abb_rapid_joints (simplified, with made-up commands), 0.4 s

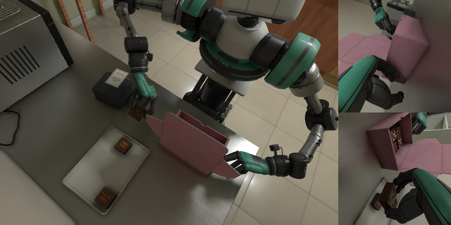R joints 99 72 -84 127 86 -47 -51, 494 -148 1014, 67 -5 -74, -4 99 -11, 40, tips 15 19 124, 24 76 125, 6 72 125, -10 42 59, -22 41 53. L joints -8 51 16 122 108 -51 -88, 459 222 936, 63 -33 -70, -4 89 -46, 30, tips 15 -24 124, 24 -69 125, 6 -69 125, -10 -40 66, -22 -39 60. Torso joints 224. Base. Camera 731 106 1586, -45 -24 -86, -58 81 8
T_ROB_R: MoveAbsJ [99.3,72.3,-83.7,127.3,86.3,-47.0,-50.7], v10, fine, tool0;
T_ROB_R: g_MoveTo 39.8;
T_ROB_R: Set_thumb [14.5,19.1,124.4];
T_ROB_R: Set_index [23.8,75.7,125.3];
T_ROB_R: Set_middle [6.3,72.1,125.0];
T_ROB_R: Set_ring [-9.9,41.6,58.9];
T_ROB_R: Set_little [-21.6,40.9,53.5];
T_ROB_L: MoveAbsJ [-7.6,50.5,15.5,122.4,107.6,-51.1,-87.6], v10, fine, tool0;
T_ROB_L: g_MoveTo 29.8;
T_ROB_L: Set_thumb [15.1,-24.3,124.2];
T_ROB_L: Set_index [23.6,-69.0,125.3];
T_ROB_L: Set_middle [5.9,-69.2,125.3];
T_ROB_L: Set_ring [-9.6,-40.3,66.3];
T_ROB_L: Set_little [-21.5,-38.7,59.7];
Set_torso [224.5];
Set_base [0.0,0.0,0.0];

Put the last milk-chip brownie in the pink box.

T_ROB_R: MoveAbsJ [104.0,54.9,-87.2,127.3,73.1,-53.6,-30.2], v300, fine, tool0;
T_ROB_R: g_MoveTo 25.3;
T_ROB_R: Set_thumb [15.4,26.4,123.4];
T_ROB_R: Set_index [23.6,70.6,124.6];
T_ROB_R: Set_middle [6.4,71.9,124.8];
T_ROB_R: Set_ring [-9.9,41.6,59.0];
T_ROB_R: Set_little [-21.2,40.9,53.5];
T_ROB_L: MoveAbsJ [-7.7,50.5,15.5,122.4,107.5,-51.1,-87.7], v10, fine, tool0;
T_ROB_L: g_MoveTo 29.7;
T_ROB_L: Set_thumb [14.9,-24.4,124.2];
T_ROB_L: Set_index [23.6,-68.9,125.3];
T_ROB_L: Set_middle [5.9,-69.2,125.4];
T_ROB_L: Set_ring [-9.6,-40.4,65.9];
T_ROB_L: Set_little [-21.4,-38.7,59.8];
Set_base [0.1,0.1,0.0];
